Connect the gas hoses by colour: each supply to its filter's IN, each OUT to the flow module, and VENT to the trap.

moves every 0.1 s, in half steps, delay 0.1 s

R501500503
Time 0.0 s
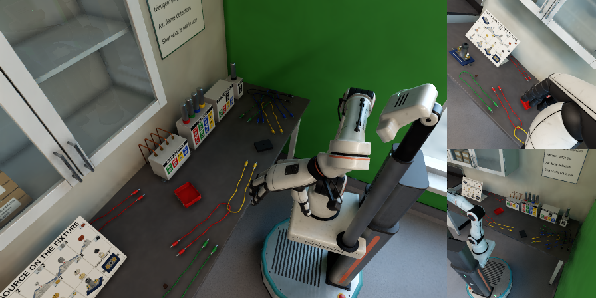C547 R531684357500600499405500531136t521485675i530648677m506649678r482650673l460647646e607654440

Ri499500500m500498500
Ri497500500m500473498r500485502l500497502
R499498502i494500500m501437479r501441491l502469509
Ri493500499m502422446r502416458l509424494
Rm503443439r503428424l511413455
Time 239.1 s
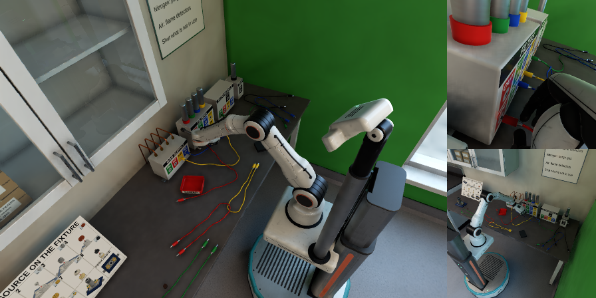C547 R446793530471594518550499586008t525546655i525588656m509562604r486557592l470556584e522675440

Rm500500501
hold
hold
Ri500499500
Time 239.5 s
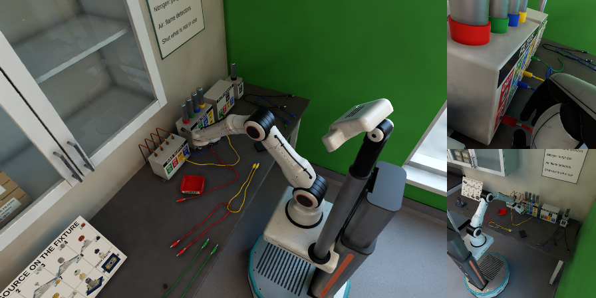C547 R446793530471594518550499586007t525547655i525588657m509562605r486557594l470555585e522675440

Rt500503500i501495500
hold
Rt500504500i501495500
Rt500503500i500495500
Rt500503500i500495500
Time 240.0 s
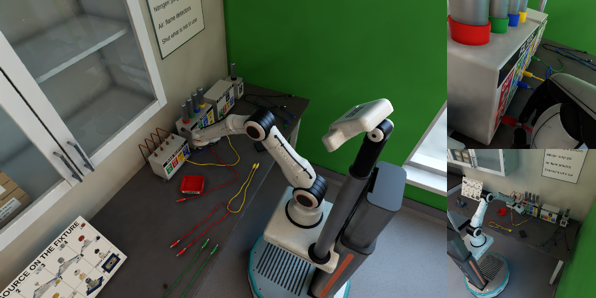C547 R446793530471594518550499586000t525550655i526582657m509562605r486557594l470555585e522675440

Rt500503500i500495500
Rt500503500i501495500
Rt500504500i501495500
Rt500500499i500498499
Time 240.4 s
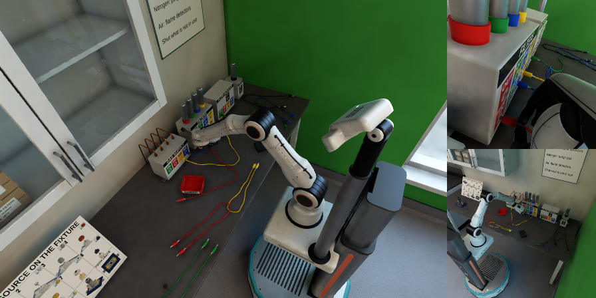C547 R446793530471594518550499586000t525553655i527578658m509562605r486557594l470555585e522675440

Rt501514493i502486492m500500498r500501498l500501498
Rt504526484i505475482m500500495r500500496l501500496
Rt506535478i508468476r500500496l501501496
R500498500m500500495r500500496l501501496
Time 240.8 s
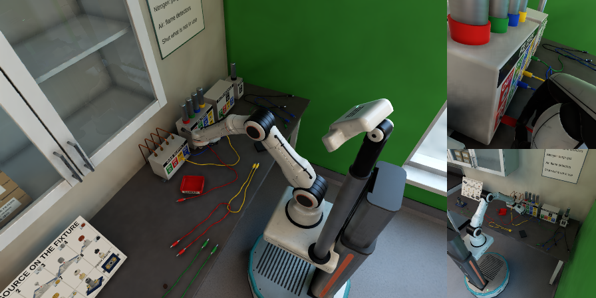C547 R446793530471594518550499586000t525555654i526576656m509562601r486557590l470556581e522675440

R495498502t505532479m500500496r500500496l501501496
R490496501t506531480i507470477m500500496r500501496
R485496503t508528483i507473480m500500496r500501496l500501497
R482496504m500500496r500501496l500501497
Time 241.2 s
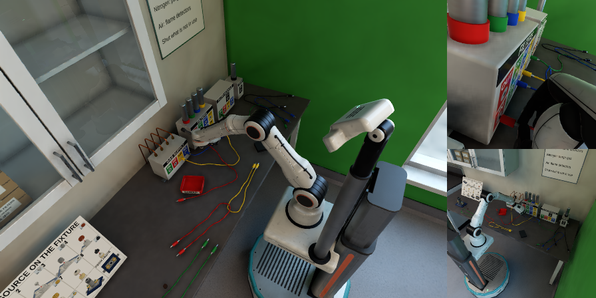C547 R446793530471594518551500586000t521560651i527572654m509562596r486557585l470557577e522675440

Rm500500496r500501496l500501497
Rt509528482i507472479m500500496r500501496l500501497
hold
Rm500501497r499502498l500501498
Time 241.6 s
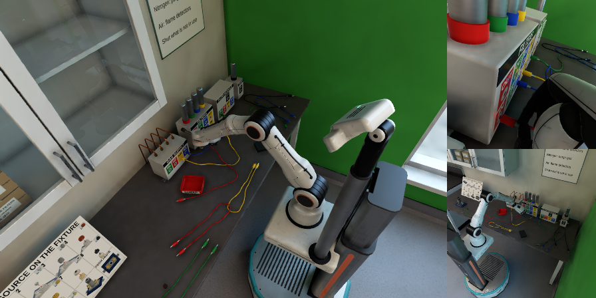C547 R446793530470594518551500586000t521561652i527573655m509562591r486558581l469559573e522675440

hold
R481496505
R478496506m500501499r500502499
R475494507
R474494508
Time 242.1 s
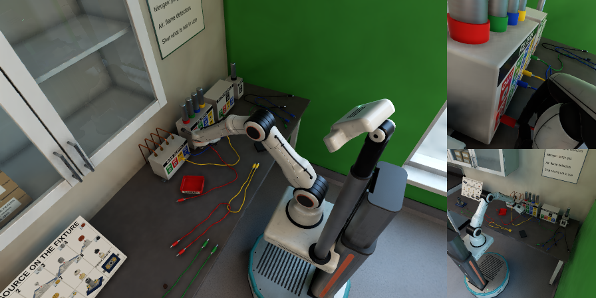C547 R446793530470594518551500586000t521561652i527573655m509564589r486561579l469559572e521676440

hold
hold
R473494510
R471494511
R471494511
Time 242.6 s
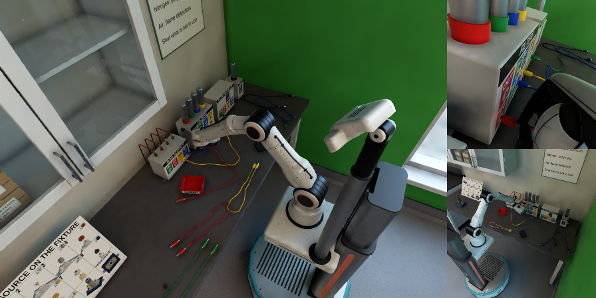C547 R445793530470594518551500586000t519561651i527573655m509564589r486561579l469559572e521676441

R468494512
hold
hold
hold
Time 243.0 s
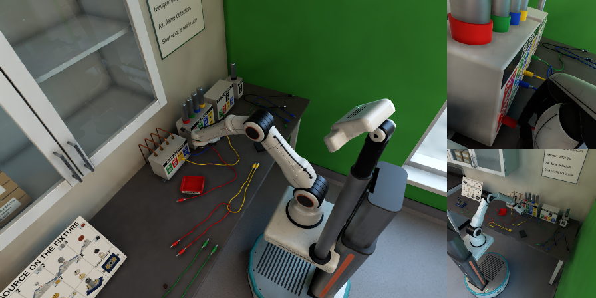C547 R445794531470594518551500586000t518562651i527572654m509564589r486561579l469559572e521677441

hold
R489494499t511524485i506475482m500500502r499500501l500500501
R501494494t508509494i502490492m500500505r500497504l502497503
R504496493t505490502i499509500m500498513r500497508l502496507
R501492494t504483504i497516502m500499509r500497512l501497510
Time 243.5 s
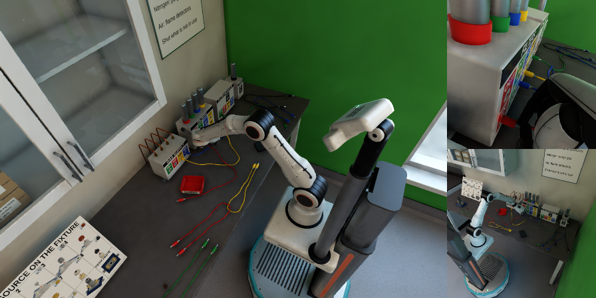C547 R445794531470594518550500586000t520561652i531573654m509563592r486559582l470557574e522676441

R502468492t505481504i493517502m499500509l500499508
R510446490t504487502i495511502m499500506r500500506
R523432467498494499500t501497500i498503501m500500503l500500502
R527434440499488497500i500499500m500500502
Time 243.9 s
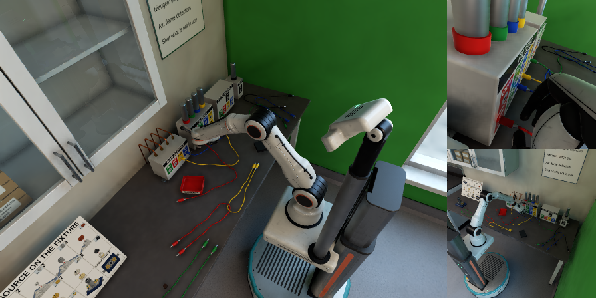C547 R446786529470594518550499587013t525542655i524591657m509562604r486557593l470555584e527670436

R512456410501480498500t499503499m500500501r500500501
R489484395501472498500
R476500388502468497500i500498500
R473502386501466498500m500500501
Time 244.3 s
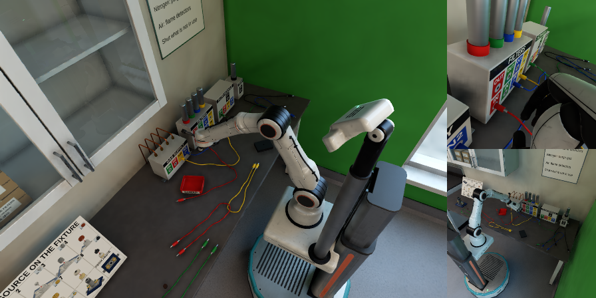C547 R447778509469594514534498594010t525545654i525590657m509562605r486557594l469555584e535661425

R475500382499466497500
R476500385499466497500
R473500386500468500500
R472502383500466500500
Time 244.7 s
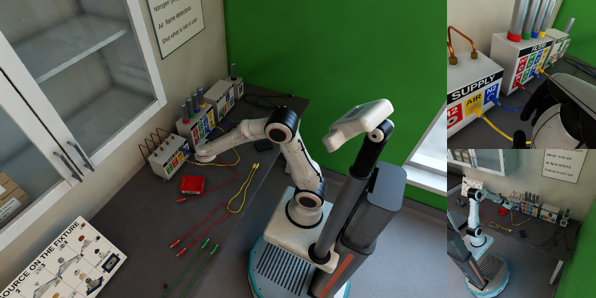C547 R441778483468594508510495599009t524545654i525589657m509561605r486557594l469555584e540657416

R473500386501466498500
R473500386500466500500
R473502386498466499500
R475508389498468499500
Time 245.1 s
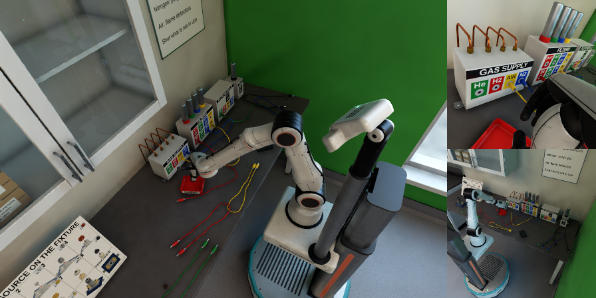C547 R435779458468595502485493599009t524545654i525589657m509561605r486557594l469555584e543655410

R478530405500472500500
R483558424500476500500
R489564455497484501500
R496552482
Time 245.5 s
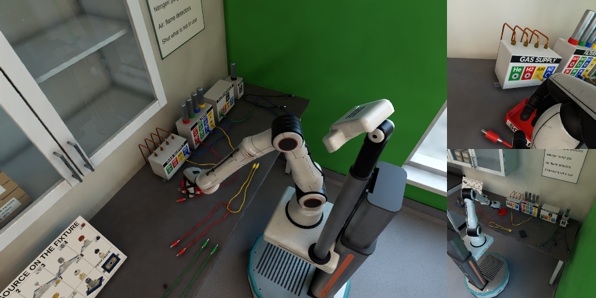C547 R431785439469595498468492594009t524545654i525589657m509561605r486557594l469555584e540656407

R502530497
hold
hold
hold
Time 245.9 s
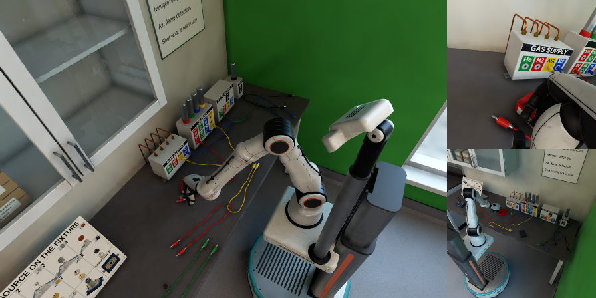C547 R430793437469595495465493594009t524545654i525589657m509561605r486557594l469555584e535659407

hold
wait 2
R502500504
hold
hold
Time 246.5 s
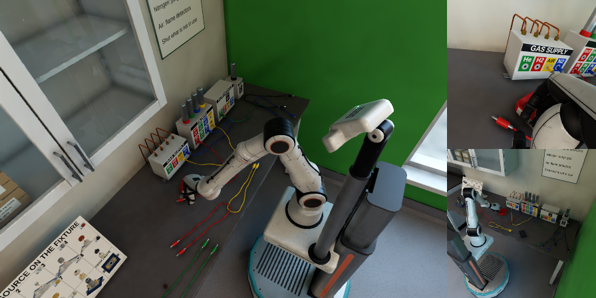C547 R430793437469595495466493594009t524545654i525589657m509561605r486557594l469555584e535659407

hold
R488500500
R473504499
R467510497500502500500
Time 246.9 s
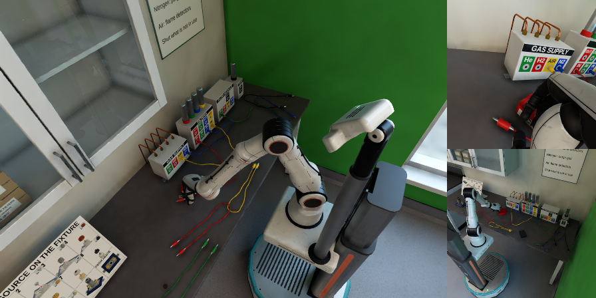C547 R427793437469595495465493594009t524545654i525589657m509561605r486557594l469555584e532660407

R469514498
R478522502502502501500
R490530501
R497530501
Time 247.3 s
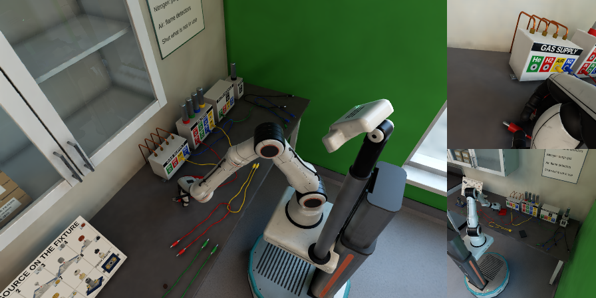C547 R422797437469595496467493594008t524545654i525587656m509561605r486557594l469555584e527663407

R502528501
R503518499
hold
hold
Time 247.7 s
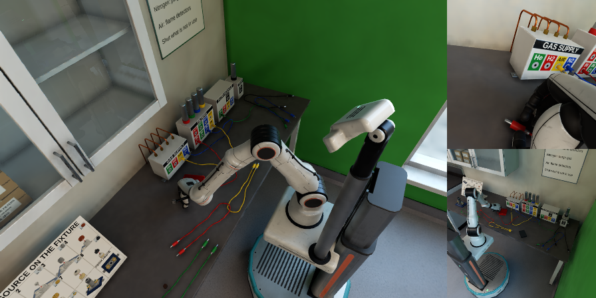C547 R422800437469595499467491594008t524545654i525588657m509562605r486557594l469555584e524665407

hold
R504508498i500501500
R505502496495500502500
R506500490496500502500
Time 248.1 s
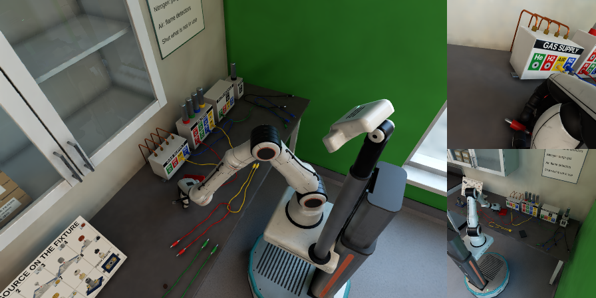C547 R422800437470595499467491594009t524545654i525588657m509562605r486558594l469555584e524665406

R509500484r500499500
R510502483494500503500
R509502484492500502500
R509504484491500504500
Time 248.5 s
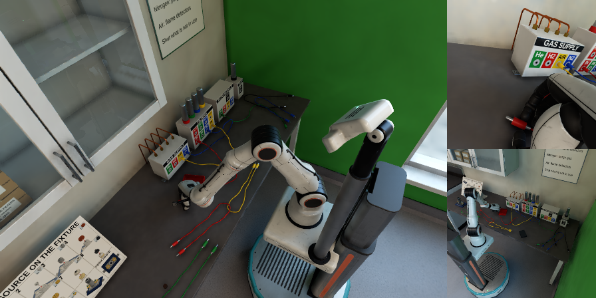C547 R423801433469595497467493594009t524545654i525589657m509562606r486557594l469555584e524664406

R511504485491500504500
R511506485489500503500
R510504487490500501500
R509502492
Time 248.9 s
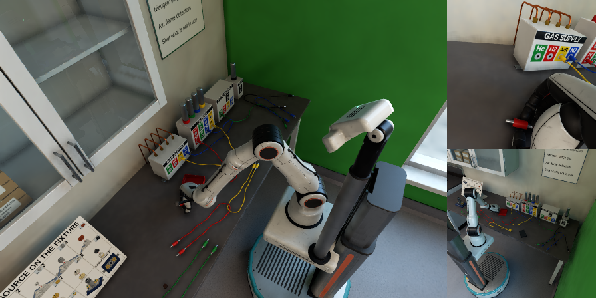C547 R424802429467594489467499594009t524545654i525589657m509562606r486557594l469555584e526663406

R508502493
hold
Ri500499500
Rt500500501
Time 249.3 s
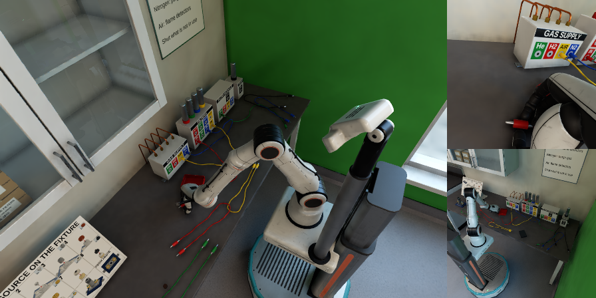C547 R425802428467594489467499594009t525545654i525589656m509562606r486557594l469555584e526663405

hold
hold
R502500504499494502500t500504501i500495501
R503500506498486503500
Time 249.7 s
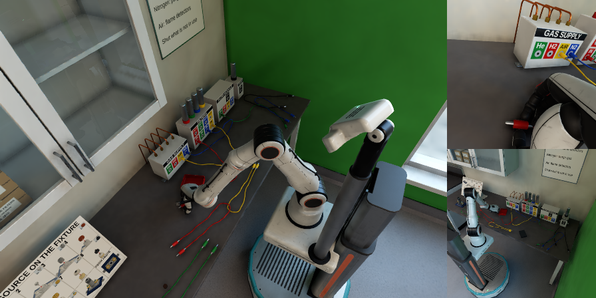C547 R425802428467594488465500594007t525546654i525587656m509562605r486557594l469555584e527663406

R503502506498488503500i500495500
R503502502t499503500i500495500
Rt499503500i500495500
Rt499500499i500498499
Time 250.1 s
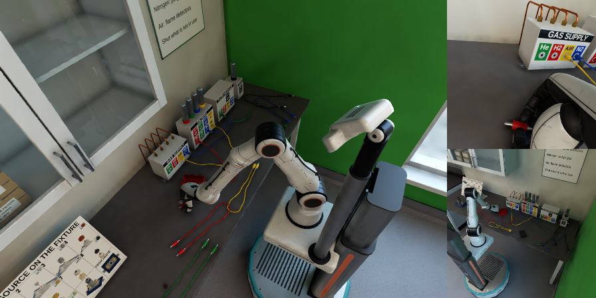C547 R425802429466593485460500592001t525550655i525582657m509562605r486557594l469555584e528662407

Rt501513493i503486492m500500497r500501497l501501498
Rt503525485i505476483m500499495r500500496l501501496
Rt505532481i507471479r500500496
Rt504531482i505473482m500500495r500500496l501501496
Rt504531482i505472482m500500495r500500496l501501497
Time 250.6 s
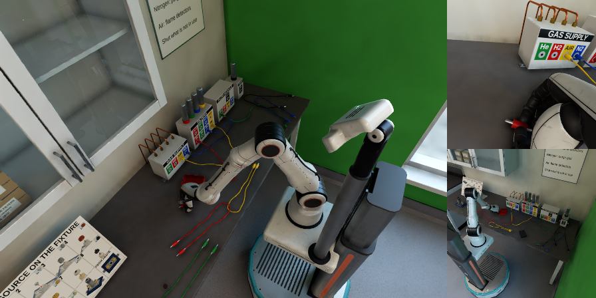C547 R425802429466593485460500592000t525552653i527580654m509561601r486557590l470556581e527662407

R502486501t504530483i506473483r500500496l501501497
R502462501t504531481i506471481m500500496r500501496l500501497
R502434501502504501500t504528483i506473483m500500496r500501496l500501497
R508412502503512499500t503524486i505477486m500500496r500501496l500501497
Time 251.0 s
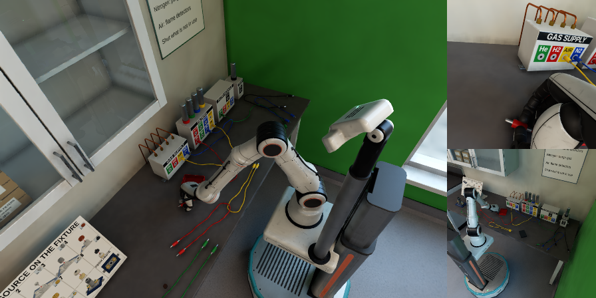C547 R425797429466593486461500592000t526552654i526580655m509561595r486557585l470558576e533659407

R512408502503526499500t502521489i504480489m500500496r499501496l500501497
R520420502504542500500i504481489m500501496r499501496l500501497
R526436503507552499500t503524486i505478486l500501497
R526446503508556498500t503527483i505475483m500502498r500502498
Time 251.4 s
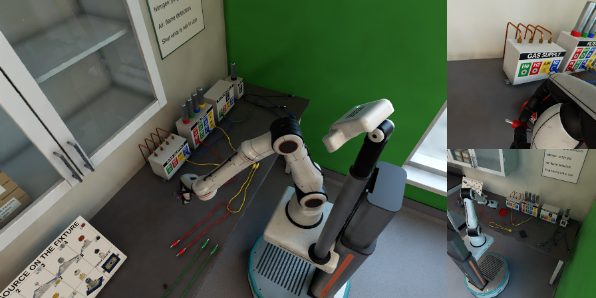C547 R429779430463593497484497599000t525552654i526580656m509562590r486558581l469559573e541656403

R527452506506558497500t504530481i506472481m500502499
R528454511505558496500t505531480i507471480r500502499
R534454526505556496500t504531480r499502500l500500501
R540456548505552496500
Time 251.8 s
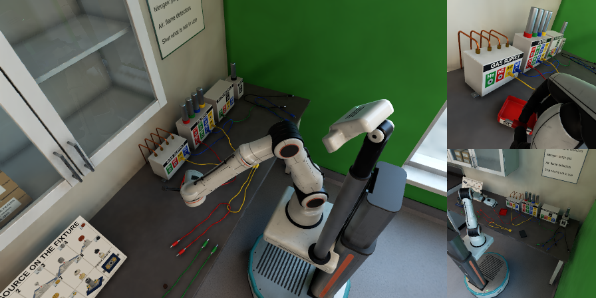C547 R435768433467593516527493596000t526552654i526580656m509564588r486560579l469559571e537657401

R543468570505542496500
R541482590502524497500
R534502598501510498500
R522520602
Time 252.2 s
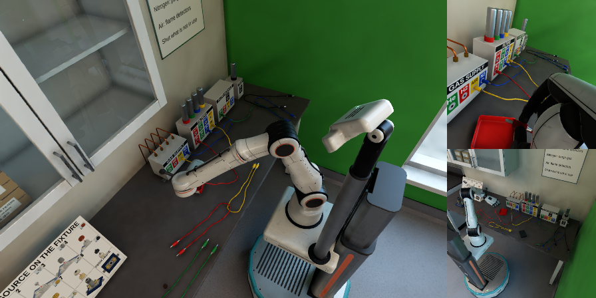C547 R443763450475594525549490587000t525553654i526580656m509564588r485561580l468560572e538657405

R500540592
R478560575
R457570563
R443570555
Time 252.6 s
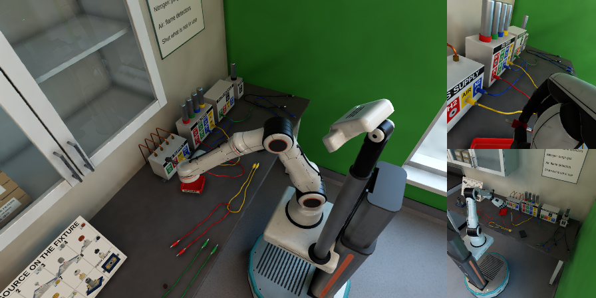C547 R441773468475594525550490586000t525553654i526580656m509564588r485561580l468560572e528662411

R434564552
R428554549
R429542545
R443526536
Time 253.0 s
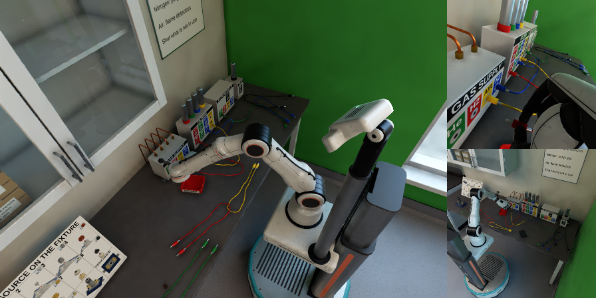C547 R426786479476594525550490586000t526553654i526580656m509564588r485561580l468560572e512676417

R461510524
R482502511
hold
Rt504530481i506472481
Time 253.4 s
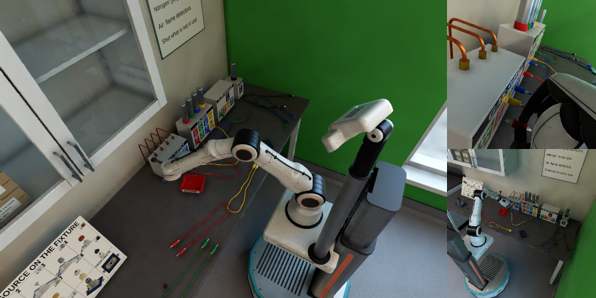C547 R419789483476594526550489586000t526553654i526580656m509564588r485561580l468560572e508680418

Rt504526484i506475484m500501499r500501498l500501499
Rt503523487i505479487m500501497r500501497l500501497
R497498501500504500500t502519490i503482490r500501497
R494498503500506500500t502514492i503486492r500501498l501500499
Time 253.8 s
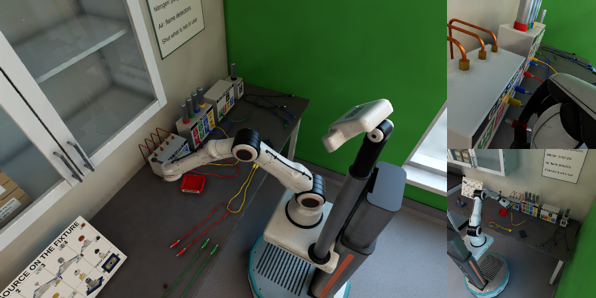C547 R419789483475593526551489586000t526552654i526580656m509565586r485562578l468561570e508680418

R493500505i501487493m500500501r500501500l501500501
R494498506i496487492m500500502r500500501l501499502
R494498506
R492498507
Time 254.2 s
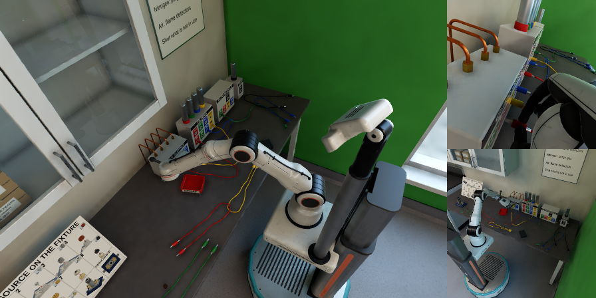C547 R417789484476593526552489585000t525552654i526580656m509565587r486562577l468560570e506682419

R492498507
R494498506i502487493m500499501r500500501l501500501
R494496506i503487493
R492496507t503518490i503483490
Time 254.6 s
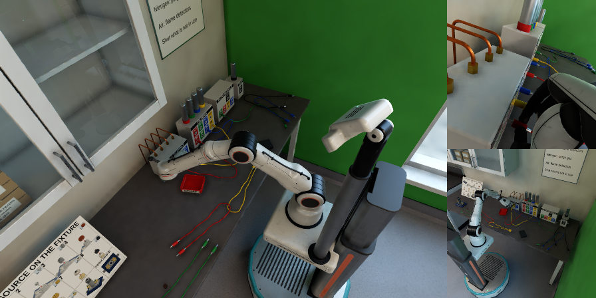C547 R415789485476594526552489584000t525552654i526580656m509564588r486562579l468560571e505684420

R489496507t504522488i504480488m500500501
R489496507t505525486i502476484
Rt507527484i498473480
Rt510530481i504470478
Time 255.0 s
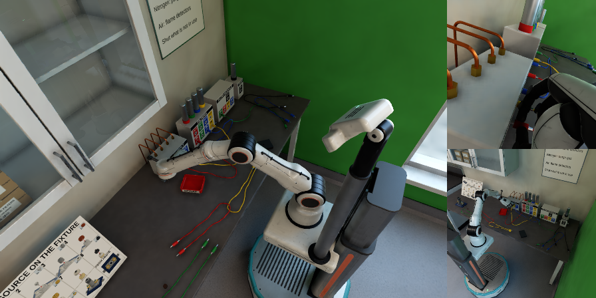C547 R413789486476593526553490584000t521553653i527580656m509564589r486562579l469560572e504685420

Rt510531481i506471479
R502498501
hold
R499498502
R498498503
R495498504
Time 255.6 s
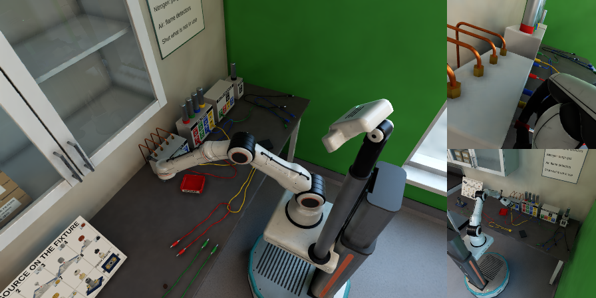C547 R413789486476593527552489584000t521553653i526580656m509564589r486562579l469560572e504685420

R494498506
hold
hold
R499500506500496500500t508521489i504480488
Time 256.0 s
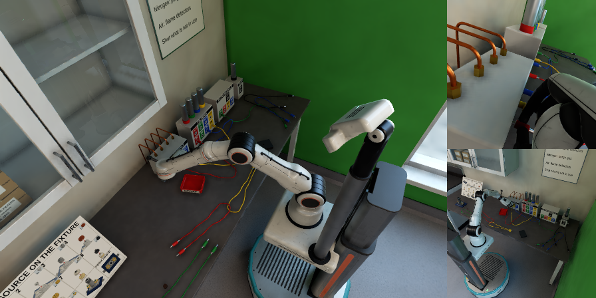C547 R413789486476593527553489584000t521553653i526580656m509564589r486562579l469560572e504685420

R502504505500494500500t502505498i501495498
Rt500499500i500501500
R503504502t500499500
R511506497t500498500i499502500
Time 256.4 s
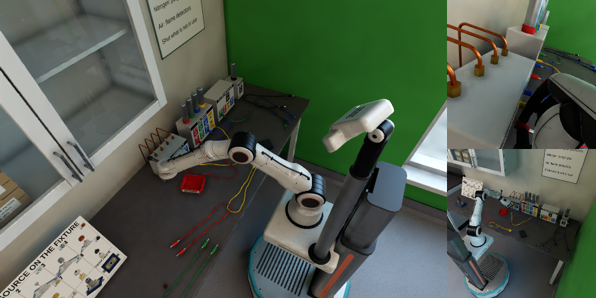C547 R413789487475593526550489586000t521551653i526581656m509564589r486562579l469560572e505684420

R521508491t500498500i499502500
R530508487t500496500i499505500
R534508485
R521504491i500504501
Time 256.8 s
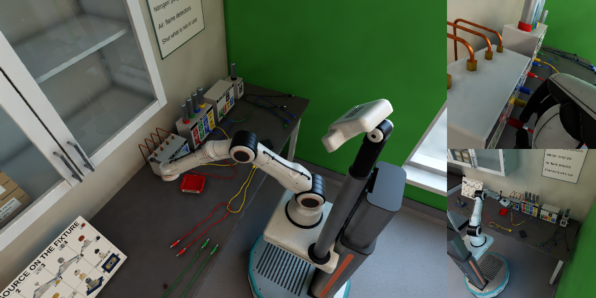C547 R417790485475593526550489586004t521548653i526583656m509564589r486562579l469560572e506682419

Rt500501500i500503501
R504500500t502500501i500504501m500498507r500497504l501498505
Ri499504501m500499508r500498504l500498504
Rt503499501i499504501m500499508r500498507l501497508
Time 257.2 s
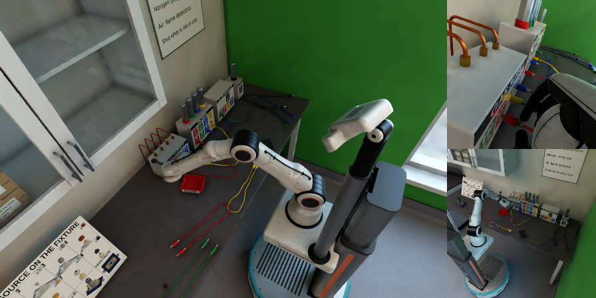C547 R418791484475593526550489586006t522547654i526586656m509563593r486560582l469558574e507681419

Rt502502501i499500501m500500511r500497511l501497509
R506496501t501505501i500496501
R506494501
R499492502t500504500i500495500r500500502
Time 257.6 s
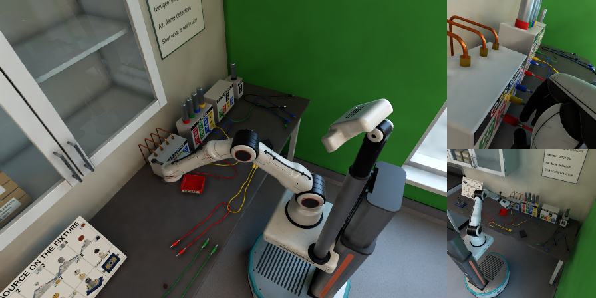C547 R419791484476593526550489586001t524551655i526584657m509562605r486557593l469555584e508680419

R489490503t500503500i500494500
R485492503t500503500
R484496500t500503500i500498500
R482496499t502510494i502489493m500500498r500501498l501501499
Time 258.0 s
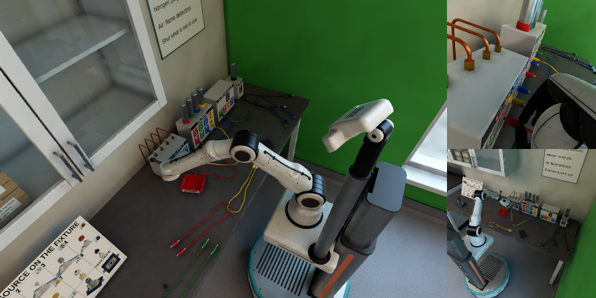C547 R416789484476593526551489586000t522552656i525581658m509562605r486557594l469555584e506682419

R481498501t505522486i505476484m500499495r500500496l501501497
R486498501t507532478i508466474r500500496l501501496
Rt508531480i508467476m500500495r500500496l501501496
Ri507467477m500500495r500500496l501501496
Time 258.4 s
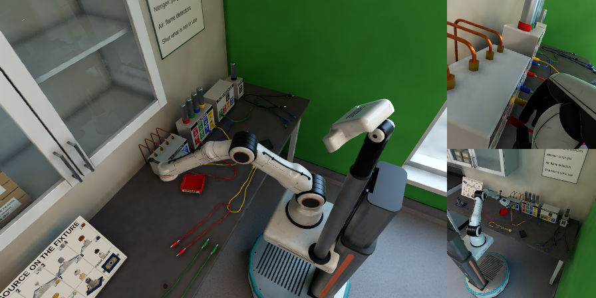C547 R415790484476593526551490585000t522555653i526581656m509561600r486557589l470556580e505683419

Rr500500496
R487496502m500500496r500501496l500501497
R486494504m500500496r500501496l500501497
R484492505
